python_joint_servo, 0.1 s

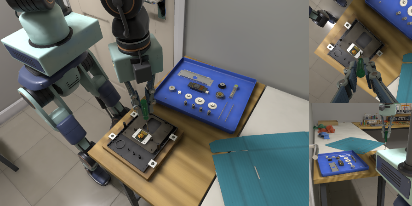R joints 55 37 58 111 -39 54 -119, 472 -76 180, 1 0 -100, 61 79 0, 16. Torso joints 389. Base. Camera 701 -335 585, -39 52 -75, 84 54 -6
arm.servo_j([0.960, 0.638, 1.020, 1.943, -0.680, 0.945, -2.085])
arm.gripper.move(0.016)
torso.move(0.389)
base.move(0.000, 0.000, 0.000)

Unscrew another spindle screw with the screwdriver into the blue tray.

arm.servo_j([0.960, 0.628, 1.025, 1.940, -0.657, 0.953, -2.061])
arm.gripper.move(0.000)
